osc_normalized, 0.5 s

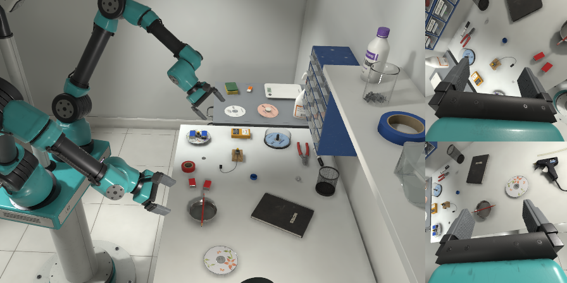R 589 -233 270, 77 26 -59, 11 -96 -27, 94. L 629 243 320, 70 -5 -71, -55 -66 -51, 94. Camera 914 -1098 1169, -17 79 -60, 98 22 2

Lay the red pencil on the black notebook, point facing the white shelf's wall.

[0.000, 0.000, 0.000, 0.000, 0.000, 0.000, -1.00, 0.144, -0.009, 0.524, 0.098, -0.384, -0.086, -1.00]
